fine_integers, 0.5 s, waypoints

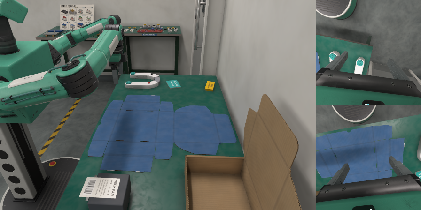R 494 84 222, 0 0 -100, 0 100 0, 110. L 377 587 164, 0 -9 -100, 0 100 -9, 110. Base. Camera 739 -917 687, -5 85 -53, 100 5 -1
49389,8422,22233,0,-31396,22,11000,37680,58735,16419,-46,-31362,1338,11000,0,0,0

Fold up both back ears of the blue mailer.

49400,8410,22225,-3,-31404,8,11000,37929,58740,13111,-709,-31258,3973,11000,-3,-15,1
